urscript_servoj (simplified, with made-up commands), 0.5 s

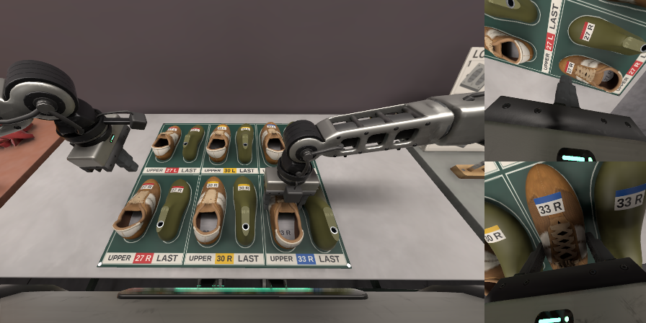R joints 86 37 -107 124 -94 76 -92, 286 -107 32, -16 0 -99, -1 -100 0, 76. L joints 76 74 -76 130 -98 90 -32, 348 276 121, 10 1 -100, -99 -4 -10, 0. Torso joints 362. Base. Head 0 53. Camera 115 0 447, 61 0 -80, 0 -100 0
right: servoj([1.4972, 0.6451, -1.8645, 2.1700, -1.6489, 1.3302, -1.6088])
right: rq_move(80)
left: servoj([1.3270, 1.2849, -1.3322, 2.2735, -1.7056, 1.5711, -0.5569])
left: rq_move(255)
set_torso([0.362])
set_base([0.000, 0.000, 0.0000])
set_head([0.0013, 0.9191])

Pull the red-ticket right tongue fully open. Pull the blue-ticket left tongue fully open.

right: servoj([1.4851, 0.6435, -1.8731, 2.1637, -1.6662, 1.3212, -1.6098])
right: rq_move(38)
set_base([0.000, 0.000, -0.0003])
